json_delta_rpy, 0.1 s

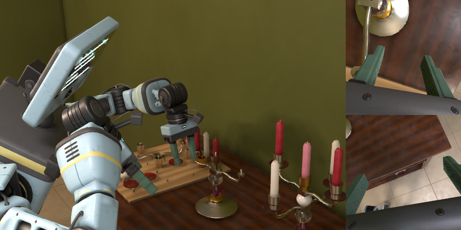R 401 -179 354, 54 20 -82, 34 -94 0, 110. L 502 258 182, 15 -18 -97, -79 -62 -1, 55. Base. Camera 493 -1256 928, -2 93 -37, 100 0 -4

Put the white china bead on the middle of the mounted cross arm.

{"left": {"position": {"x": -20.0, "y": 8.8, "z": 3.6}, "rotation": {"roll": -0.1, "pitch": -0.3, "yaw": -0.6}}}
